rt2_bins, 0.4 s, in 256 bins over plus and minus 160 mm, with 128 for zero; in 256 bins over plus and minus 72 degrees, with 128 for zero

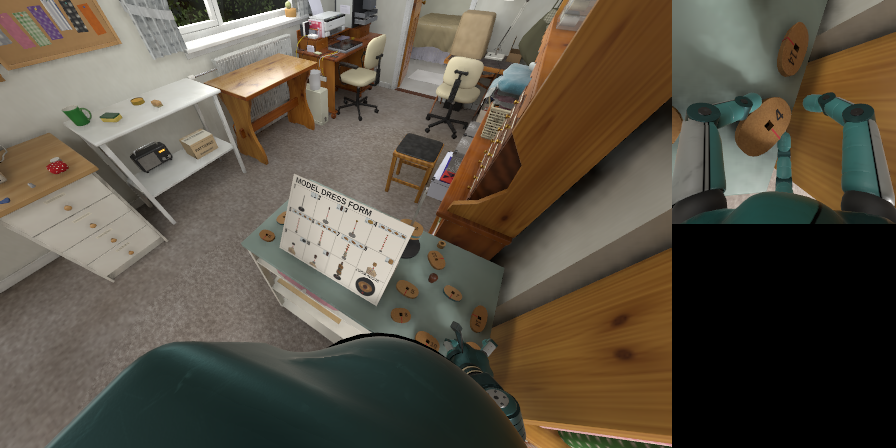R 392 -239 813, 67 -33 -67, -9 -92 37, 58, tips 0 -39 152, 30 17 151, -33 19 152. Base. Head 32 52. Camera 94 40 1532, 52 32 -79, 53 -85 0

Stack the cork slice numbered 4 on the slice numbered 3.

0 128 128 151 128 128 128 183 128 128 128 128 128 128 128 128 128 128 128 128 128 128
